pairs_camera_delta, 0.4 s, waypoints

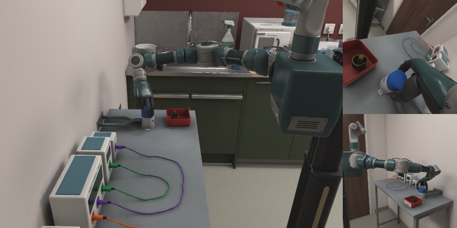R -110 -15 1355, -3 90 44, 34 42 -84, 65, tips 15 7 124, 23 87 126, 6 87 125, -10 40 66, -21 39 59. Base. Camera 685, 2 -89 -45

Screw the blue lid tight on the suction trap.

position x=+0 y=+0 z=+0 rotation rx=+1.5 ry=-40.6 rz=-20.5 thumb thumb_x=+0 thumb_y=+0 thumb_z=+0 index index_x=+0 index_y=+0 index_z=+0 middle middle_x=-1 middle_y=+0 middle_z=+0 ring ring_x=+0 ring_y=+1 ring_z=-1 little little_x=+1 little_y=+0 little_z=+0 | base forward=+0 left=+0 turn_left=+0.0
